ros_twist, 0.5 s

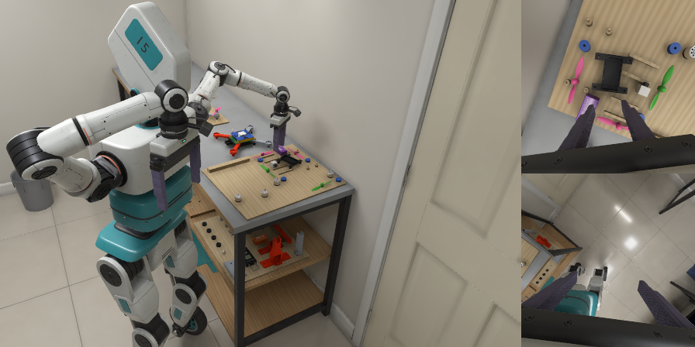R 318 -194 403, 0 0 -100, 0 -100 0, 128. L 198 697 74, 0 0 -100, 2 -100 0, 56. Base. Camera 881 -875 1020, -37 75 -54, 89 46 3

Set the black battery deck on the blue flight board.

right_twist: {linear: {x: 0.000, y: 0.000, z: 0.000}, angular: {x: 0.00, y: 0.00, z: 0.00}}
right_gripper: {position: 0.128}
left_twist: {linear: {x: 0.114, y: -0.029, z: -0.021}, angular: {x: -0.01, y: 0.00, z: -0.50}}
left_gripper: {position: 0.056}
cmd_vel: {linear: {x: 0.000, y: 0.000}, angular: {z: 0.000}}
